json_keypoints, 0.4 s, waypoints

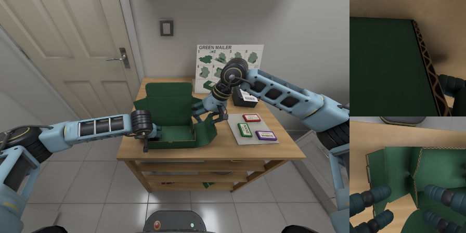R 459 -122 124, 1 23 -97, -6 97 23, 37, tips 19 -26 111, 19 27 111, -19 26 110, -19 -26 111. L 470 129 5, 40 10 -91, -8 99 7, 4, tips 19 9 108, 19 -12 106, -19 -12 108, -19 8 108. Base. Head 0 47. Camera 132 1 502, 68 0 -73, 0 -100 0
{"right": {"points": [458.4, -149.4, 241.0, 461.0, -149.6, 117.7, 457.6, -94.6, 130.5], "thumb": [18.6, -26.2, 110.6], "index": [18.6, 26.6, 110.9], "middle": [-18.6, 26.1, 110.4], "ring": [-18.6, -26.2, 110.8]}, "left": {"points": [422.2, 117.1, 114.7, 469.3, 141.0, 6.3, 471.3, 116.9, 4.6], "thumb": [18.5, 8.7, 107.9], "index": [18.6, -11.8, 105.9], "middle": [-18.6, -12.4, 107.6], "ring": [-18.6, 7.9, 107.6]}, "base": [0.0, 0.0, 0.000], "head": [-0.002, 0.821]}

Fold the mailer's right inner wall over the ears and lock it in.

{"right": {"points": [466.8, -278.4, 206.8, 464.6, -229.4, 93.7, 461.8, -184.2, 127.4], "thumb": [18.5, -26.2, 110.6], "index": [18.6, 26.2, 110.2], "middle": [-18.6, 26.1, 109.7], "ring": [-18.6, -26.2, 110.9]}, "left": {"points": [421.6, 114.9, 109.7, 470.2, 137.4, 1.9, 472.0, 117.5, 0.4], "thumb": [18.5, 3.2, 103.9], "index": [18.6, -6.7, 102.3], "middle": [-18.6, -4.1, 102.3], "ring": [-18.6, -0.4, 100.8]}, "head": [0.001, 0.820]}
